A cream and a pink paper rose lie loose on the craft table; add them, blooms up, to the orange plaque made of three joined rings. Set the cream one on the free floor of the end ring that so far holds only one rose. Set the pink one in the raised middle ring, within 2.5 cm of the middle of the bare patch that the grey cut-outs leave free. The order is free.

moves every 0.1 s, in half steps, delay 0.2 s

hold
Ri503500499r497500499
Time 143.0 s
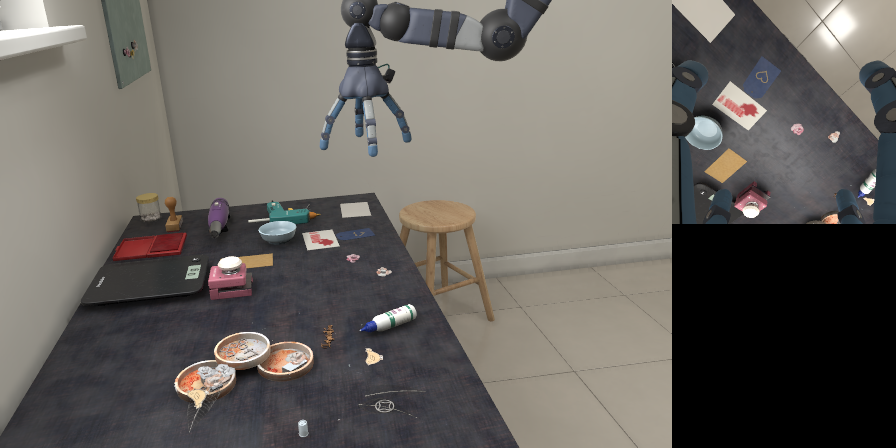C521 R517568544500600500511500401150t500414647i586500647m500586647r414500647e581521533

Ri511500495r489500495
Ri517500491r483500491
Ri520500489r480500489
hold
Ri513500491r487500491
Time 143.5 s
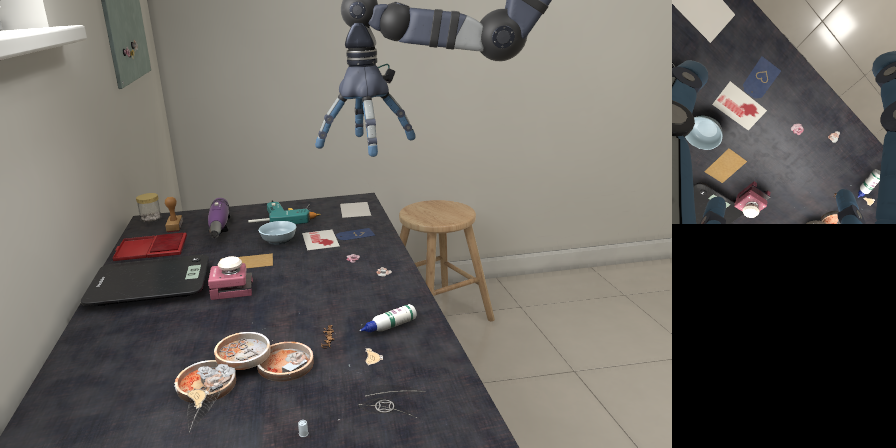C521 R517568544500600500511500401150t500414647i601500640m500586647r399500640e581521533

hold
hold
R500502500500502500500i504500496r496500496
R504510498500508500500t500504500m500496500
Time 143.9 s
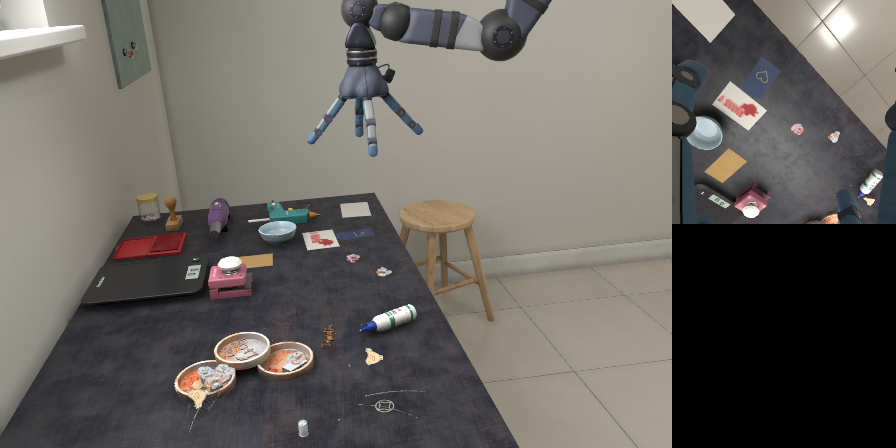C521 R516568544500600500511500401150t500414647i611500632m500586647r389500632e581521533

R507522493500518500500t500507500m500493500
R512536489500530500500t500510500m500490500
R513546487500540500500t500511500m500490500
R516550487500546500500t500509500m500489500
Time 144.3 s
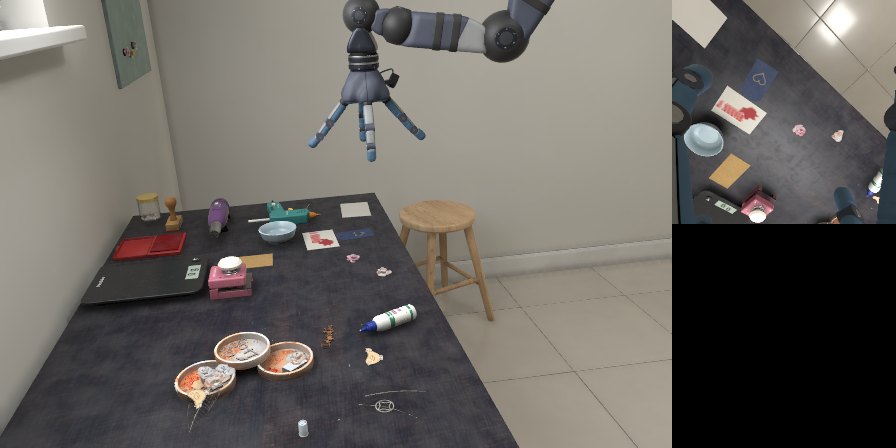C521 R518573542500600500498500400142t500421647i611500633m500579647r389500633e583522532

R518550483500548500500t500507500m500489500
R518546483500548500500t500505500m500489500
R518544483500548500500t500505500m500489500
R516540484500548500500t500506500m500489500
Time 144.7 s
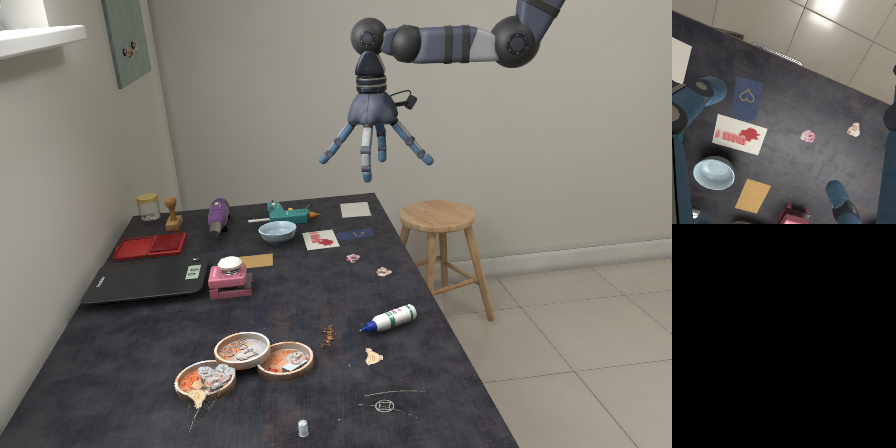C521 R522583539500600500464500407118t500431647i611500633m500566647r389500633e588524530

R518538483500550500500t500507500m500489500
R517534485501550503500t500508500m500489500
R518532483500548500500t500508500m500489500
R518528483500548500500t500508500m500488497
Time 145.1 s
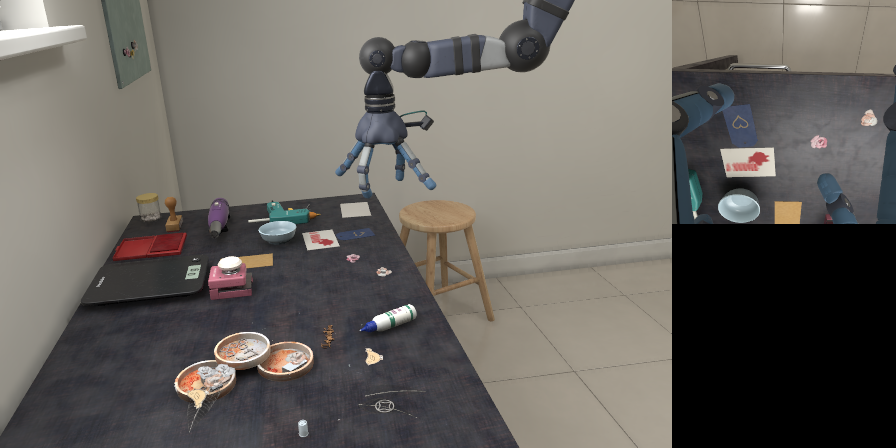C521 R525592536500600500432500426098t500439647i611500633m500553647r389500633e592526529

R516526484500550500500t500508500m500488493
R518524483500550500500t500507499m500488489
R517518482500548500500t500508499m500489488
R518514483500548500500t500510497m500490492
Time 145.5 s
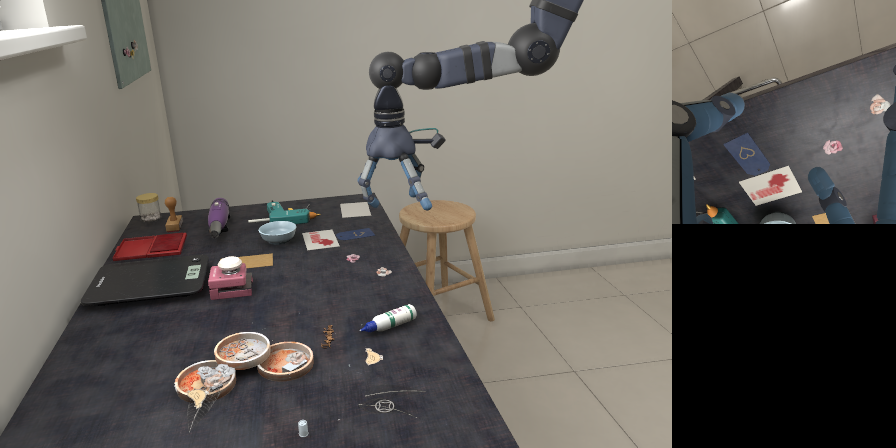C521 R529597532500600500410500456073t500449647i611500633m500538641r389500633e595528527

R517512485502548501500t500511494m500496496
R516510484502548501500t500511491m500496499
R517508485500544500500t500510489m500497500e519506501
R513502487500536500500t500510492m500497500e518506502
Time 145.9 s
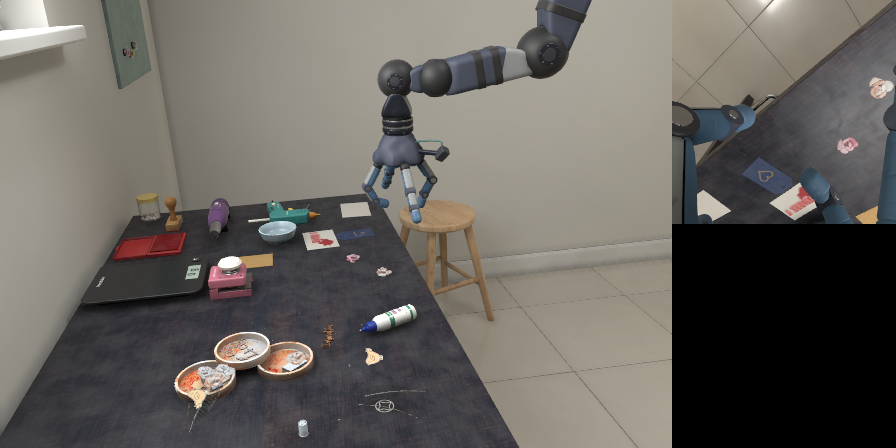C521 R533600529500600500400500491052t500462641i611500633m500530633r389500633e599529525

R512500493500528500500t500508497m500497498e512504501
R506498494500514500500t500504500i502500498m500489494r498500498
R503500499500504500500t500496501i504500496m500499500r496500496
Rt500499498i504500496r496500496
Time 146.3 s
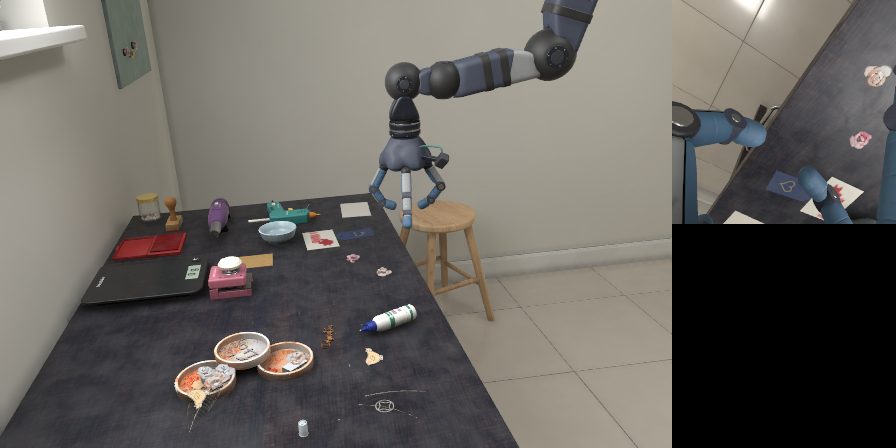C521 R535601526500600500401500511037t500472634i610500633m500525631r390500633e602530525

Rt500501498m500505503
hold
B502504494
Rt500502500i502500498r498500498 B505512484
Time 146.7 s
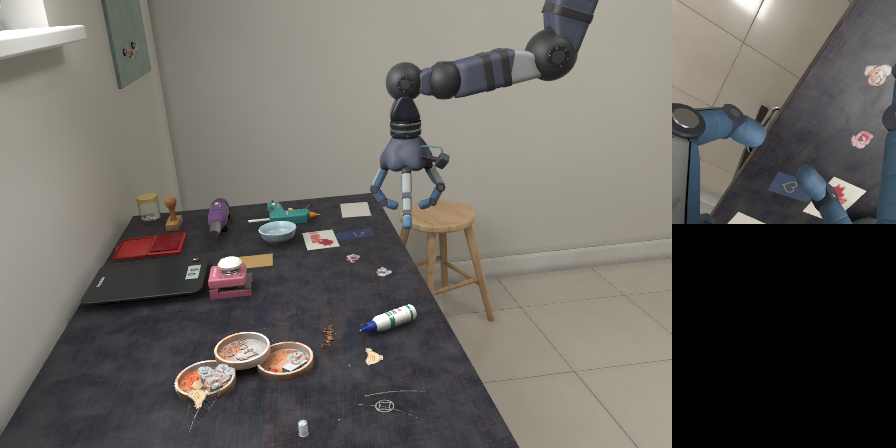C521 R535601527500600500401500512039t500471632i610500633m500526632r390500633e602530525

B509522472
B513530461
Ri503500498r497500498 B517538451
R498500499 B520544442
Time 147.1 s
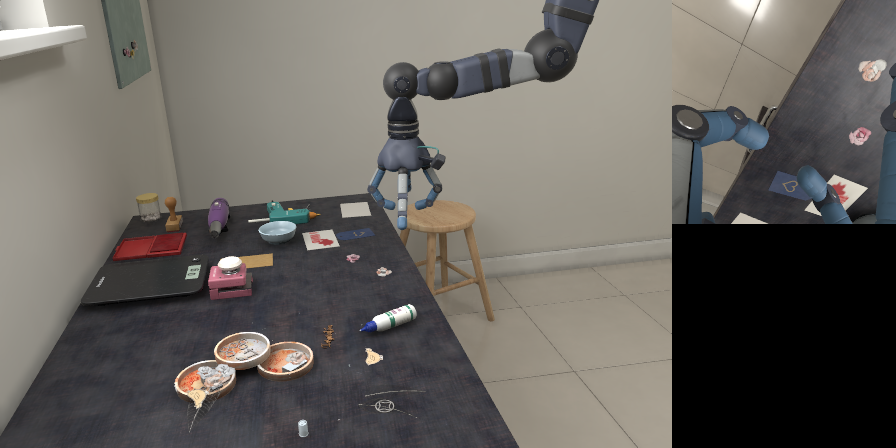C521 R533601525500600500402500519037t500473632i608500635m500527633r392500635e599530518

Ri504500497r496500497 B523549435
Ri505500496r495500496 B525554429
B527557424
B528559421
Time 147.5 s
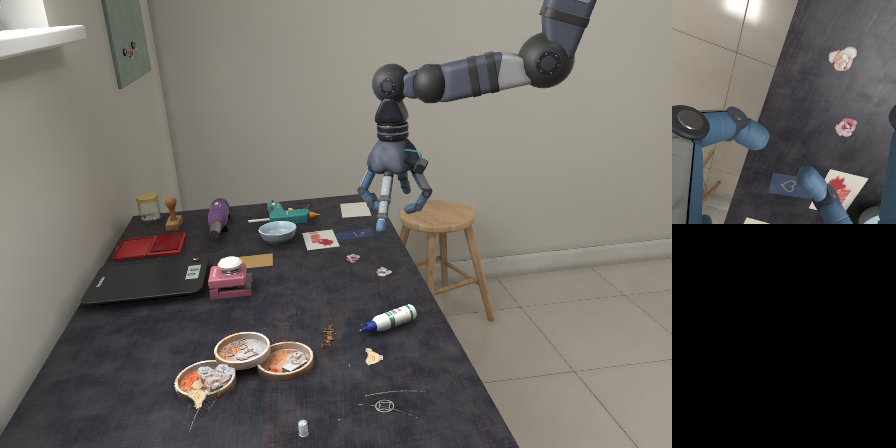C521 R527600521500600500407500537037t500473632i612500631m500527633r388500631e590530502

B529559421
B528558422
B527556424
B526553428
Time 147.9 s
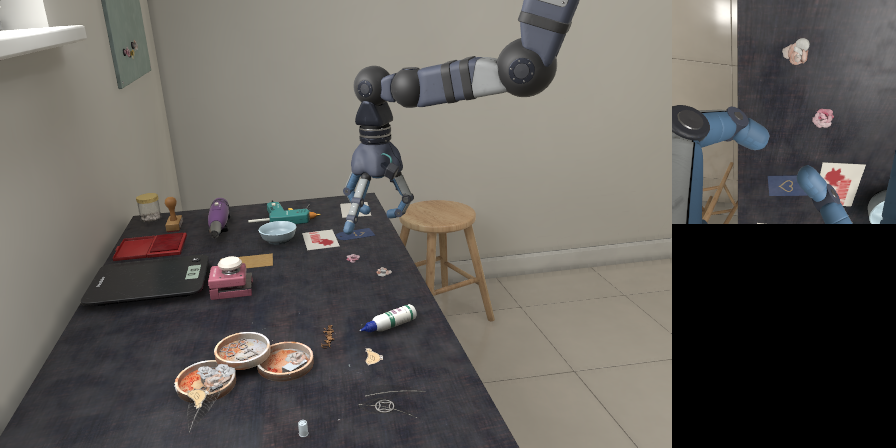C521 R518600518500600500418500558037t500473633i615500629m500527633r385500629e575530485

B523549435
B520544442
B517537451
B513530461
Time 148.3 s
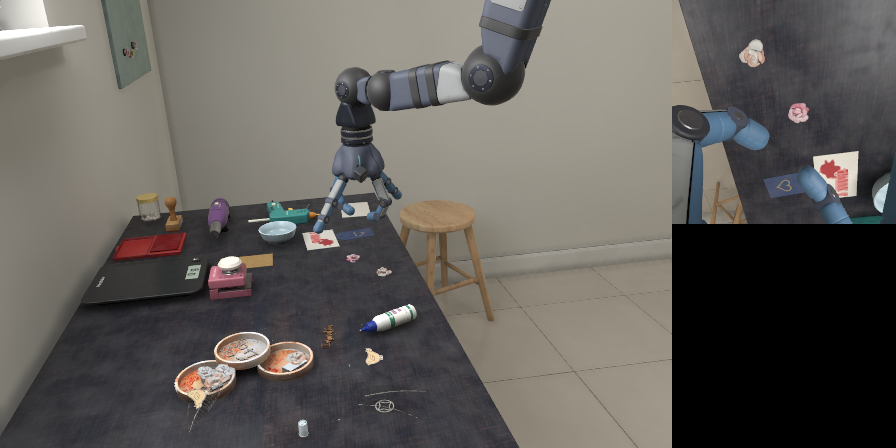C521 R510601517500600500432500573037t500473633i615500629m500527633r385500629e560530473

B509521472
B505513483
hold
hold
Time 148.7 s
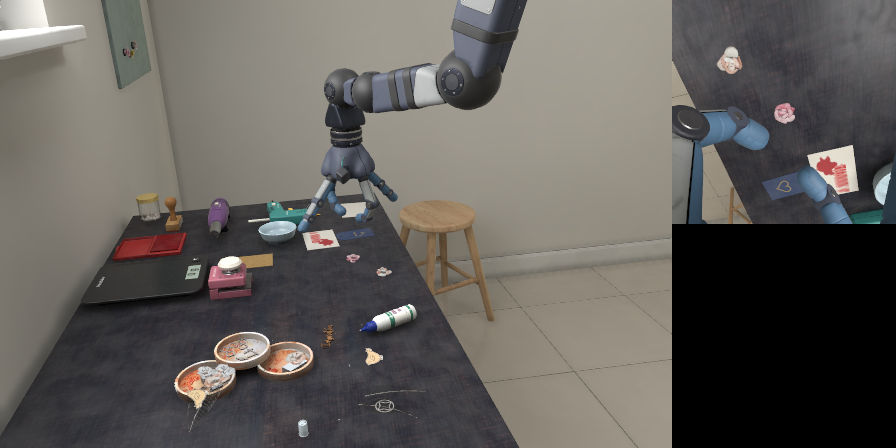C521 R506601517500600500438500579037t500473633i615500629m500527633r385500629e552530469

hold
hold
hold
hold
R500504500
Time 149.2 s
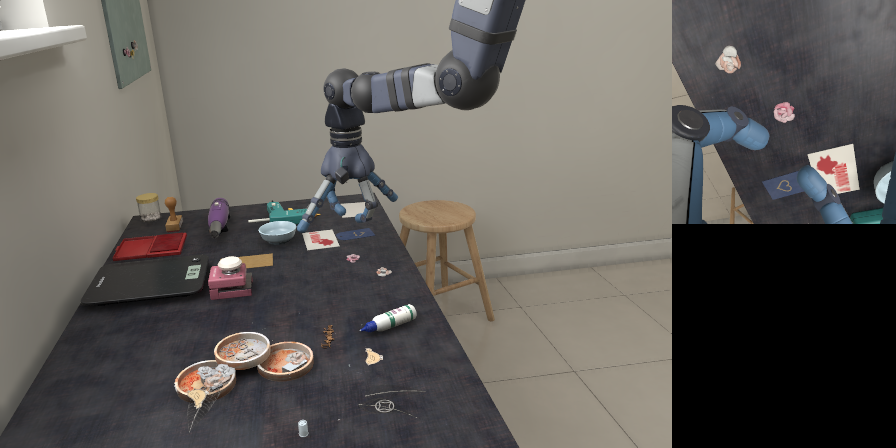C521 R506601517500600500438500579037t500473633i615500629m500527633r385500629e552530469

R500514500e500514500
R500520500e500522500
R500514500e500518500
hold
hold
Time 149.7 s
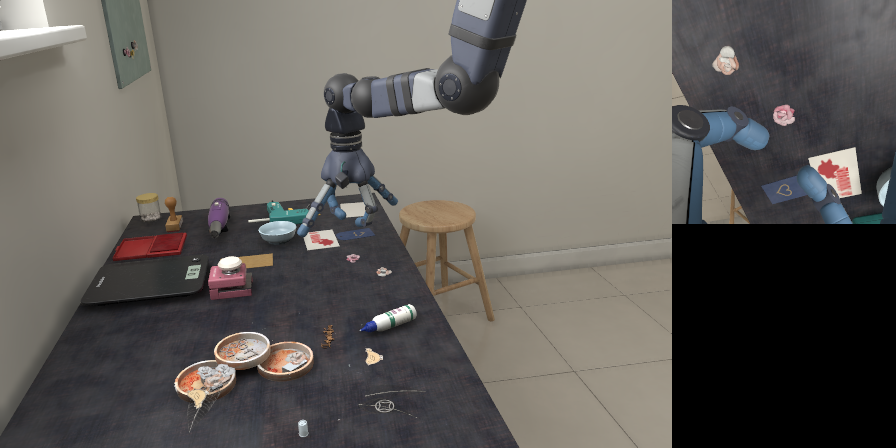C521 R506604517500600500439500579037t500473633i615500629m500527633r385500629e552533469

hold
hold
R502512501
R501528503
R501546503500498500500
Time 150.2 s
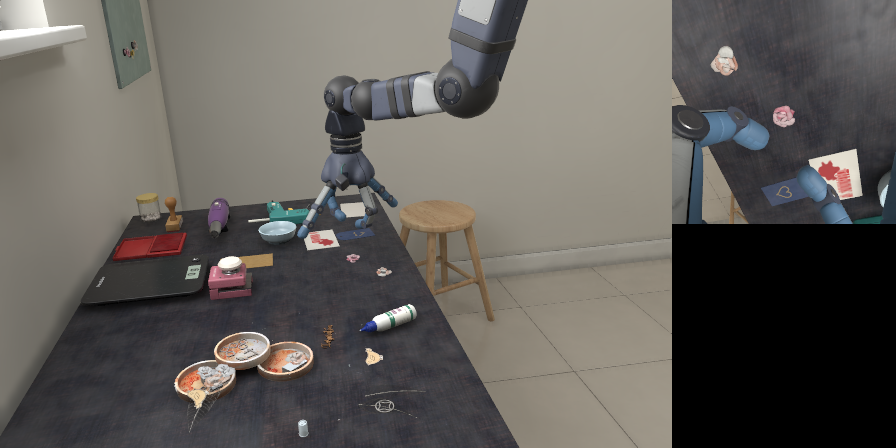C521 R506604517500600500438500579037t500473632i615500629m500527633r385500629e552533469

R499556502
R500560500
R500556500
R500542500
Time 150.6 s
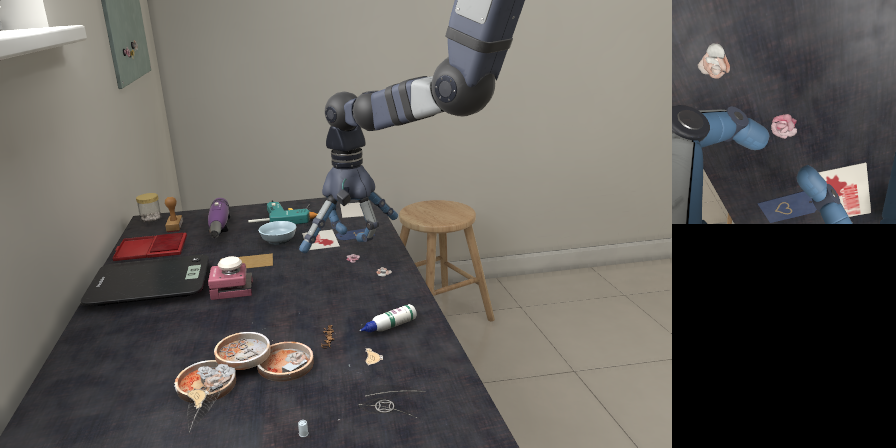C521 R506614518500600500438500578037t500473632i615500629m500527633r385500629e550532472

R501528498
R500514500
hold
hold
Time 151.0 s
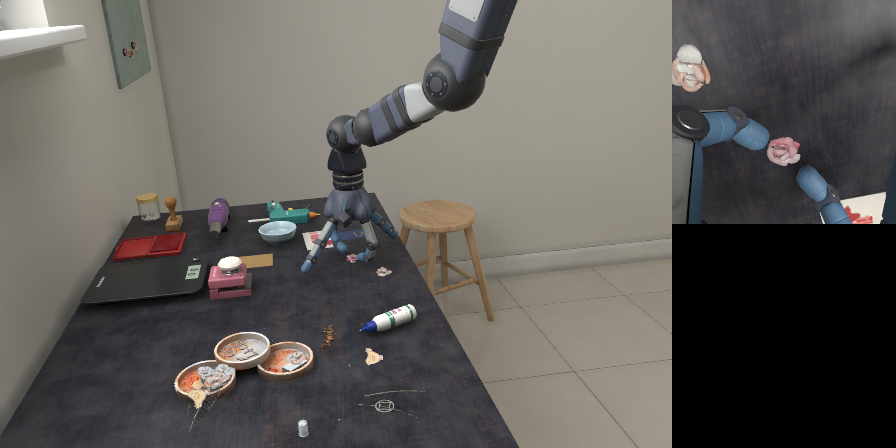C521 R506623518500600500438500578037t500473633i615500629m500527633r385500629e548531474

R500502500t500502500m500498500
R500506500t500505500m500495500
hold
Rt500504500m500495500
